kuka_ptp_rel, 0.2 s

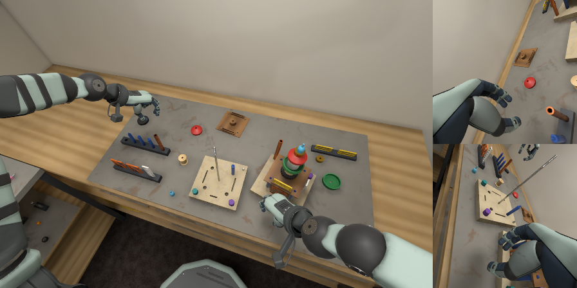R joints 130 55 45 139 35 13 -61, 390 -143 93, 0 0 -100, 71 71 0, 32, tips 13 17 105, 20 62 105, 5 62 105, -8 34 55. L joints 143 17 -19 92 -31 -21 -36, 569 306 175, 0 -1 -100, -87 49 -1, 28, tips 12 -19 104, 20 -59 105, 5 -60 105, -8 -34 55. Torso joints 679. Base. Camera 219 -87 675, 50 23 -83, 32 -94 -7

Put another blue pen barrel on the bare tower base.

L: PTP_REL {A1 1.32, A2 0.21, A3 -2.05, A4 2.38, A5 3.43, A6 3.49, A7 3.42}
